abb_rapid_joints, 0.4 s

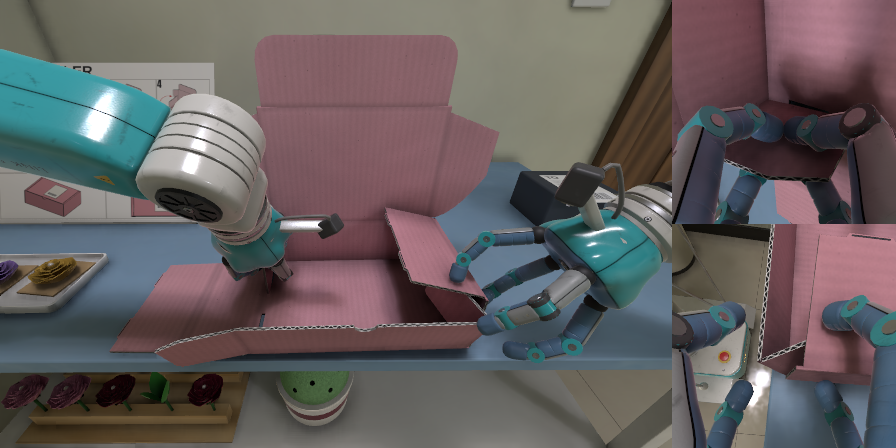R joints 36 62 -57 116 97 -44 78, 354 -147 74, -1 74 -68, 79 -41 -46, 66, tips 0 -40 123, 39 0 123, 0 40 123, -40 0 123. L joints 69 33 -88 106 -146 78 -35, 473 95 40, 54 2 -84, -57 -72 -39, 4, tips 0 9 117, 10 0 117, 0 -8 116, -7 0 116. Torso joints 454. Base. Head 0 32. Camera 165 0 289, 85 0 -53, 0 -100 0
T_ROB_R: MoveAbsJ [36.2,62.5,-57.3,116.3,97.5,-44.0,78.1], vmax, fine, tool0;
T_ROB_R: g_MoveTo 65.8;
T_ROB_R: Set_thumb [0.0,-39.6,122.9];
T_ROB_R: Set_index [39.3,0.0,122.6];
T_ROB_R: Set_middle [0.0,39.6,123.0];
T_ROB_R: Set_ring [-39.9,0.0,123.3];
T_ROB_L: MoveAbsJ [68.9,32.7,-88.4,105.6,-145.6,78.2,-35.2], vmax, fine, tool0;
T_ROB_L: g_MoveTo 4.2;
T_ROB_L: Set_thumb [0.0,9.4,116.5];
T_ROB_L: Set_index [9.8,0.0,116.9];
T_ROB_L: Set_middle [0.0,-8.2,116.2];
T_ROB_L: Set_ring [-7.3,0.0,116.0];
Set_torso [453.5];
Set_base [0.0,0.0,0.0];
Set_head [-0.1,31.9];

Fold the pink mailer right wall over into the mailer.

T_ROB_R: MoveAbsJ [28.2,63.7,-56.8,121.7,75.4,-28.6,76.9], vmax, fine, tool0;
T_ROB_R: g_MoveTo 65.6;
T_ROB_R: Set_thumb [0.0,-38.8,123.4];
T_ROB_R: Set_index [36.1,0.0,123.2];
T_ROB_R: Set_middle [0.0,40.0,123.0];
T_ROB_R: Set_ring [-40.1,0.0,123.5];
T_ROB_L: MoveAbsJ [68.4,32.4,-88.7,104.5,-145.2,77.2,-35.7], vmax, fine, tool0;
T_ROB_L: g_MoveTo 0.2;
T_ROB_L: Set_thumb [0.0,0.5,110.5];
T_ROB_L: Set_index [-8.0,0.0,104.4];
T_ROB_L: Set_middle [0.0,7.9,104.5];
T_ROB_L: Set_ring [8.9,0.0,104.0];
